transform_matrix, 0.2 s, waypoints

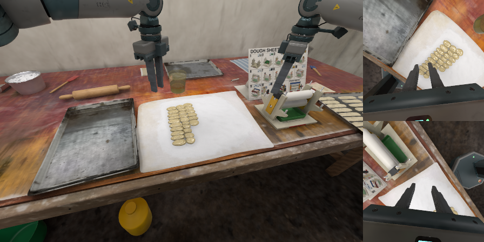R 649 -375 235, -1 0 -100, -82 57 1, 53. L 650 95 237, 0 0 -100, 87 -49 0, 30. Base. Head 0 42. Camera 140 0 516, 74 0 -67, 0 -100 0
right matrix: -0.568 -0.823 -0.007 0.649 -0.823 0.568 0.003 -0.375 0.002 0.008 -1.000 0.235; gripper: 0.053
left matrix: 0.491 0.871 -0.004 0.650 0.871 -0.491 0.001 0.095 -0.001 -0.004 -1.000 0.237; gripper: 0.030
base: 0.000 0.000 0.000
head: 0.000 0.732

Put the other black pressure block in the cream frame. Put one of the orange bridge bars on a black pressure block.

right matrix: -0.566 -0.824 -0.004 0.649 -0.824 0.566 0.009 -0.374 -0.005 0.008 -1.000 0.235
left matrix: 0.491 0.871 -0.008 0.650 0.871 -0.491 0.006 0.095 0.002 -0.010 -1.000 0.237
base: -0.104 0.032 0.218
head: -0.003 0.732
